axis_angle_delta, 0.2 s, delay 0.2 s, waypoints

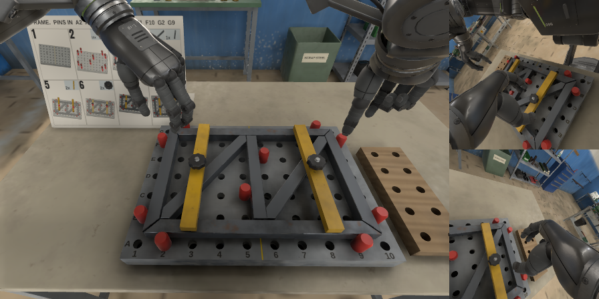R 418 -224 216, -1 1 -100, 71 -71 -1, 57, tips 15 11 125, 24 83 126, 6 83 125, -10 41 66, -21 39 59. L 420 107 216, 0 0 -100, 49 87 0, 57, tips 15 -11 124, 24 -83 126, 6 -83 125, -10 -40 66, -21 -39 60. Base. Head 0 41. Camera 140 0 443, 67 0 -74, 0 -100 0

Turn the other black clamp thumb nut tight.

right position: 0.1 -4.3 1.0; rotation: 0.00 -0.03 1.00 18.1; gripper: 6.0; thumb: 0.0 -0.2 0.0; index: 0.0 0.2 0.0; middle: 0.0 0.2 0.0; ring: 0.0 0.0 -0.1; little: 0.0 0.0 0.0
left position: 0.0 7.7 1.5; rotation: 0.00 0.01 1.00 17.3; gripper: 6.0; thumb: 0.0 0.2 0.0; index: 0.0 -0.2 0.0; middle: 0.0 -0.1 0.0; ring: 0.0 0.0 0.0; little: 0.0 0.0 0.0
base: 0.0 0.0 0.0
head: 0.1 0.0
